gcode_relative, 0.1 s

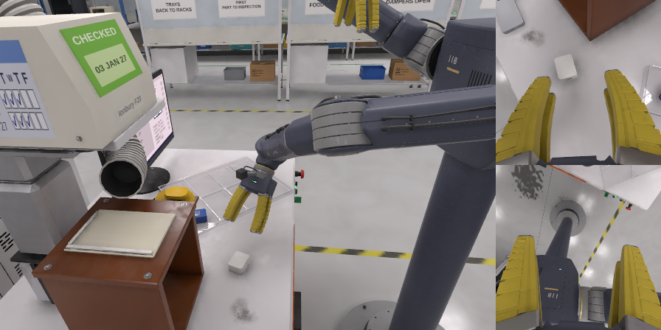R 345 -119 587, 0 0 -100, 0 -100 0, 110. L 659 -15 94, 47 49 -73, 72 -69 0, 75. Camera 707 668 691, -9 -86 -50, -99 13 -4

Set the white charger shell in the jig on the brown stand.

T2 G91 G1 X-4.1 Y5.1 Z0.3 A-0.3 B0.1 C1.6 S74.6
